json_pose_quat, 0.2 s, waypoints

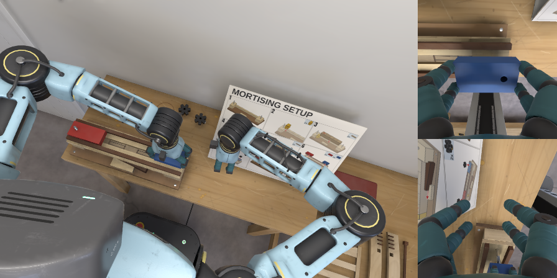R 404 -161 931, 0 0 -100, -99 -17 0, 45, tips 19 -31 131, 19 31 131, -19 31 131, -19 -31 131. L 353 -2 947, 0 0 -100, 1 -100 0, 81, tips 19 48 131, 19 -49 132, -19 -49 132, -19 48 131. Base. Camera 124 -131 1757, 37 4 -93, 30 -95 8
{"right": {"position": [0.404, -0.161, 0.931], "rotation": [0.003, -0.765, 0.644, 0.000], "gripper": 0.045, "thumb": [0.019, -0.031, 0.131], "index": [0.019, 0.031, 0.131], "middle": [-0.019, 0.031, 0.131], "ring": [-0.019, -0.031, 0.131]}, "left": {"position": [0.353, -0.002, 0.947], "rotation": [0.002, 1.000, 0.003, -0.001], "gripper": 0.081, "thumb": [0.019, 0.048, 0.131], "index": [0.019, -0.049, 0.132], "middle": [-0.019, -0.049, 0.132], "ring": [-0.019, 0.048, 0.131]}, "base": [0.000, 0.000, 0.000]}

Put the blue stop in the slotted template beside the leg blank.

{"right": {"rotation": [0.003, -0.765, 0.644, -0.001], "gripper": 0.046, "ring": [-0.019, -0.031, 0.132]}, "left": {"position": [0.354, -0.002, 0.942], "rotation": [0.002, 1.000, 0.003, -0.006], "gripper": 0.066, "thumb": [0.019, 0.024, 0.129], "index": [0.019, -0.011, 0.127], "middle": [-0.019, -0.012, 0.128], "ring": [-0.019, 0.012, 0.127]}}
